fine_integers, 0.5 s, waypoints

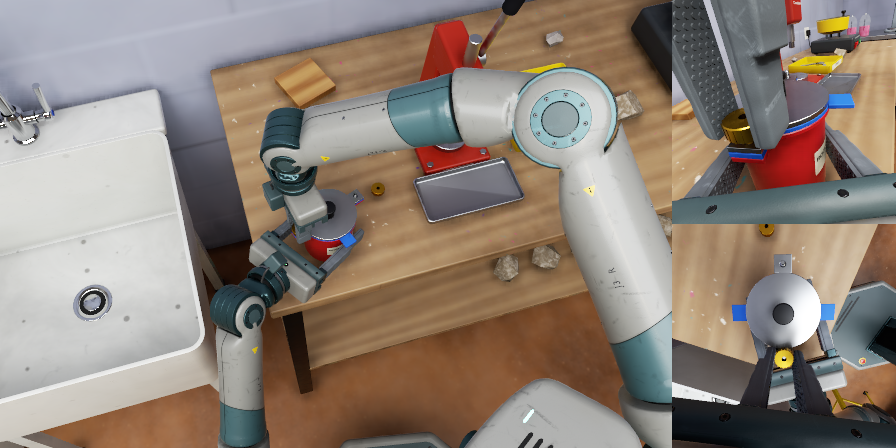R 530 182 124, 0 0 -100, -93 -36 0, 24. L 576 115 43, 69 -68 -26, -70 -71 0, 89. Base. Camera 76 168 1055, 44 -5 -90, -9 -100 1
53003,18186,12422,-25940,17709,21,2425,57630,11453,4256,20238,-8298,15439,8874,0,0,0

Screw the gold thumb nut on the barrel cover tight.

52975,18144,12675,-25874,17830,25,4225,57691,11521,4260,20253,-8200,15508,7883,0,5,-1
